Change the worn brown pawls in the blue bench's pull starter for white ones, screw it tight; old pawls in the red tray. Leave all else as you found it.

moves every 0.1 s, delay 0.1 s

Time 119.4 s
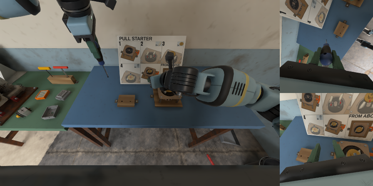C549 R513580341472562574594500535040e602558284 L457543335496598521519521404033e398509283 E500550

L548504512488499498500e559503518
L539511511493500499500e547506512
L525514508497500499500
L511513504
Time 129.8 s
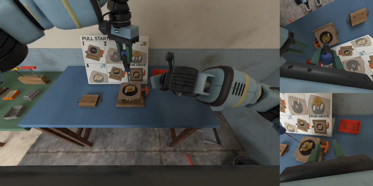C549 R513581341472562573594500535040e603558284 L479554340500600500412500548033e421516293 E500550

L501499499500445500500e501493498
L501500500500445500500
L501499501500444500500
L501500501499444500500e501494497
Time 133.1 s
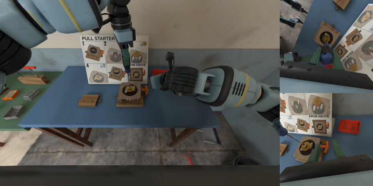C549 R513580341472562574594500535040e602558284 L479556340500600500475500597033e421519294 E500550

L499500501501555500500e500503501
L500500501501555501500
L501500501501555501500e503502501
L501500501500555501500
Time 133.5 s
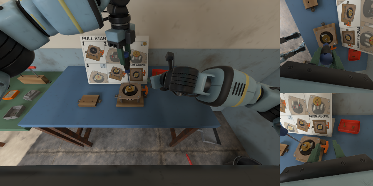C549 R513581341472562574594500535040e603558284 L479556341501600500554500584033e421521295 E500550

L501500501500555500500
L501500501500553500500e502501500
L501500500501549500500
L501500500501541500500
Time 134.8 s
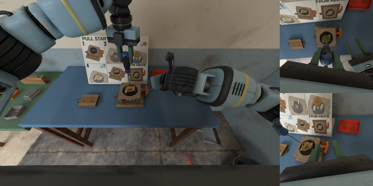C549 R513581341472562574594500535040e603558284 L480557341500600500596500471033e422524295 E500550

L500495501500488500500
L499496500500474500500e499493498
L498497500500460500500
L498498500500449500500
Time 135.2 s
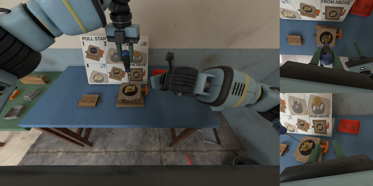C549 R513581341472562574594500535040e602558284 L480555341500600500599500490033e423522295 E500550

L499499499500444500500e498497499
L499500499500443500500
L499500499499443500500e498495498
L499501499499442500500
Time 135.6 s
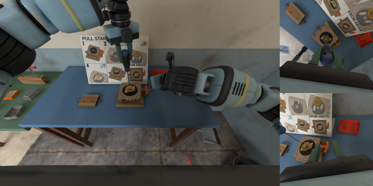C549 R513580341472562574594500535040e603558284 L479554341500600501577500564033e422520294 E500550

L499499499500442500500
L499499498500443500500e497495498
L500499498499443500500
L501500498499442500500
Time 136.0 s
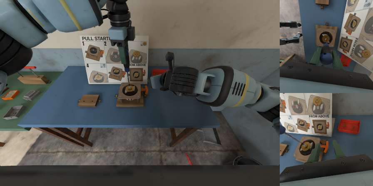C549 R513581341472562574594500535040e603558284 L479555341500600500503500600033e421519294 E500550

L501501498500442500500e498496498
L501500499500443500500
L501499499500443500500e500492497
L501499499499443500500
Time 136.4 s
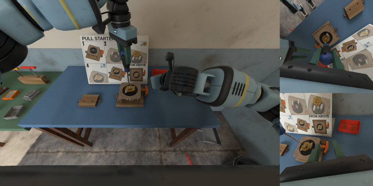C549 R513581341472562573594500535040e603558284 L479555340500600500426500567033e421517293 E500550

L502499499499443499500
L502500500500443500500e502493498
L501500500500443500500
L501499500500443500500
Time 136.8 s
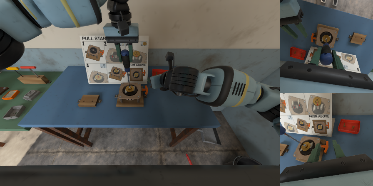C549 R513580341472562574594500535040e603558284 L480555340500600500401500489033e421514292 E500550

L501500501500443500500e502494498
L502500502500443500500
L501499501500443500500e503491497
L500500501500447500500
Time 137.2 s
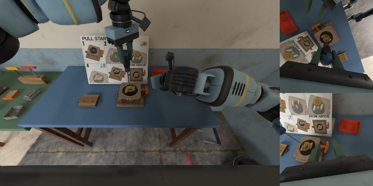C549 R513581341472562574594500535040e603558284 L480555340500600500443500418033e422512292 E500550

L500502501500464500500
L500505501500484500500
L500505500500508500500
L500503499500529500500
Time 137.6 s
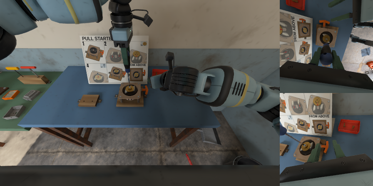C549 R513581341472562574594500535040e603558284 L480556340500600500493500400033e423510291 E500550

L499501498500545500500e497504501
L499500498500554500500
L498500499500557500500
L498500499500557500500e499506503
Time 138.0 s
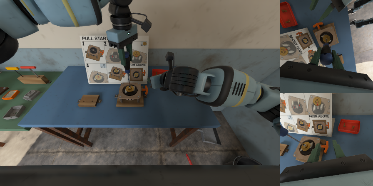C549 R513580341472562574594500535040e602558284 L480556340500600500439500421033e421512292 E500550

L498500499500557501500
L498500499500557501500
L498500500500557501500e499505501
L498500500499557501500
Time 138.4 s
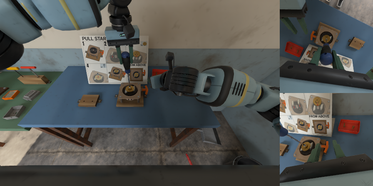C549 R513581341472562574594500535040e602558284 L480557340500600501400500494033e420516293 E500550

L498500500500557501500
L498500500500558501500e500504501
L498500501500557501500
L498500501500556501500
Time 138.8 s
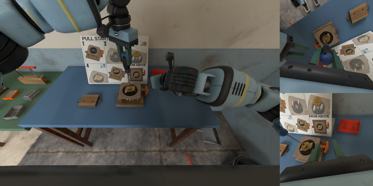C549 R513581341472562574594500535040e602558284 L479557340501600500430500572033e420518294 E500550

L499500502500558501500e503503501
L499500502500557501500
L500500501501557501500
L500500501501557501500e501503500
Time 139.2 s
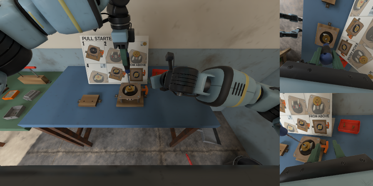C549 R513581341472562574594500535040e602558284 L479556341501600499507501600033e420520294 E500550

L500500501501557501500
L501500502501557501500
L501500501501557501500e502501500
L501500501501556500500
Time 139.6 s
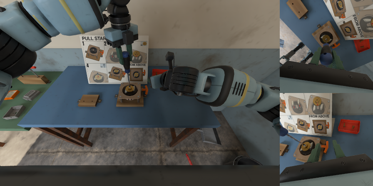C549 R513580341472562574594500535040e602558284 L479556341500600500580500560033e421522295 E500550

L501500501501551500500
L501500500500543500500
L501500500500532500500e500498499
L500500500501520500500
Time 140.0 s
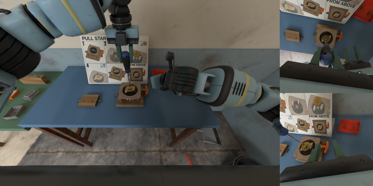C549 R513580341472562574594500535040e602558284 L480556341500600499599500490033e422523295 E500550

L500500500501509500500
hold
hold
L500498500
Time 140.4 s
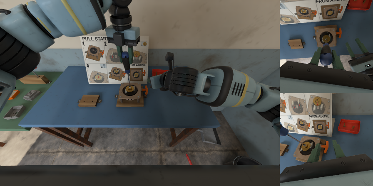C549 R513581341472562574594500535040e602558284 L480557341500600500596500471033e422523295 E500550

L500496500500498500500
L500495500500488500500
L500496500500475500500
L499497500500460500500
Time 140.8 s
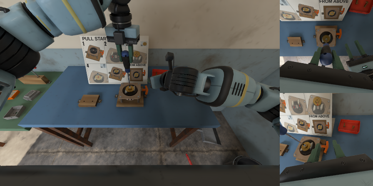C549 R513581341472562574594500535040e603558284 L480555341500600500599500484033e422522295 E500550

L498498500500449500500
L498499500500444500500e497495498
L498500499499443500500
L499500499499443500500
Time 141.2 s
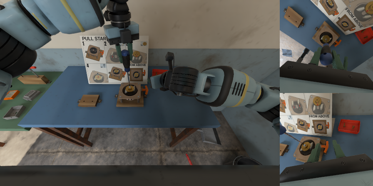C549 R513581341472562573594500535040e603558284 L479555341500600500583499556033e422521295 E500550

L499500499499443500500e498494498
L499500498500443500500
L500499498500443500500
L500500498499442500500
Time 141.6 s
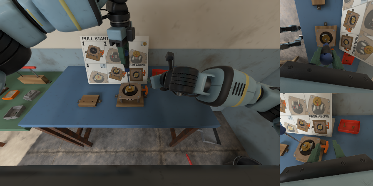C549 R513581341472562574594500535040e603558284 L479555340500600501513499599033e421519294 E500550

L500499499499443500500e500494498
L500499499499443500500
L501499498499442500500
L502500499500443500500e501493498
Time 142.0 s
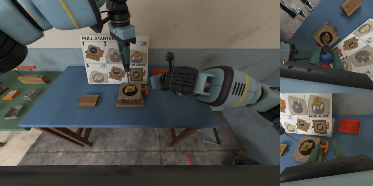C549 R513580341472562574594500535040e602558284 L479554340500600500434500575033e420517293 E500550

L502500499500443500500
L501499499500443500500
L501500500499442500500e502493498
L502500500499442500500
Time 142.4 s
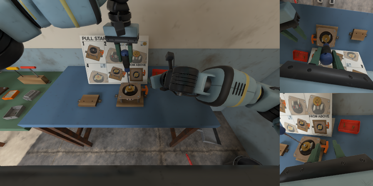C549 R513580341472562574594500535040e603558284 L479555340500600500400500500033e421515293 E500550

L502499500500443500500
L502500501500443500500e502493497
L501499502500443500500
L501499501500444500500
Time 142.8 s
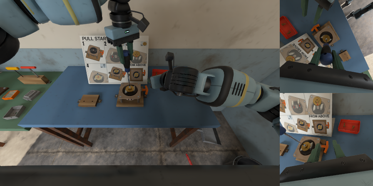C549 R513581341472562573594500535040e603558284 L480555340500600500435500424033e422512292 E500550

L500500501500448500500e502493498
L500503501500463500500
L500505501500482500500
L500505500500508500500
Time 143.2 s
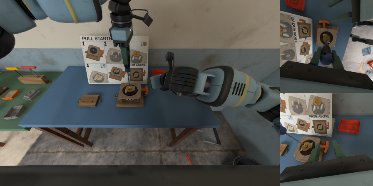C549 R513581341472562574594500535040e603558284 L480555340500600500493500400033e423510291 E500550

L499503499500530500500
L499501498500545500500
L499501498500553500500e497505501
L499500499500556500500
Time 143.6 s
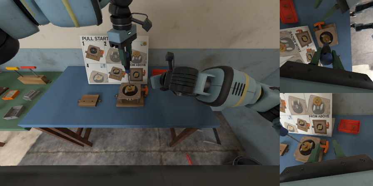C549 R513581341472562574594500535040e603558284 L480556340500600500447500415033e422512292 E500550

L499500499500557501500
L498500499500558501500e499505502
L498500499500558500500
L497500500500557500500
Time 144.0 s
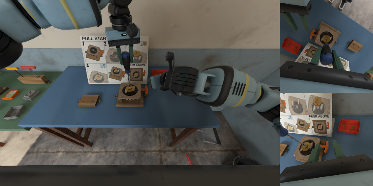C549 R513581341472562574594500535040e602558284 L480557340500600500401500484033e421515293 E500550

L498500500500557501500e500504501
L498500501500557501500
L498500501500557501500
L498500501500557501500e501504501
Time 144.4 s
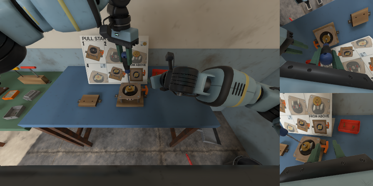C549 R513581341472562574594500535040e602558284 L479557340501600500423501563033e420517293 E500550

L498500501501557501500
L499500501501557501500
L499500502501558501500e502503501
L500500502501557501500
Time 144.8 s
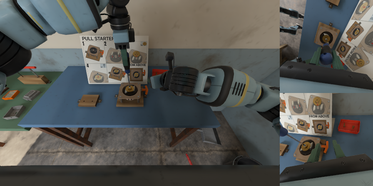C549 R513581341472562574594500535040e602558284 L479557340501600500497500600033e420520294 E500550

L500500502501557501500
L501500501501557501500e503502501
L501500501501557501500
L501500501501558501500
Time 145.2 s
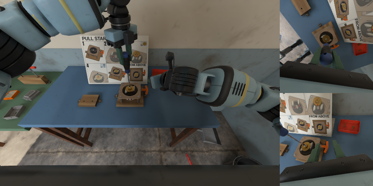C549 R513581341472562574594500535040e602558284 L479557341501600500573500569033e421521295 E500550

L501501501501556500500e503503502
L501501501500551500500
L501501501500544500500
L501501500501532500500
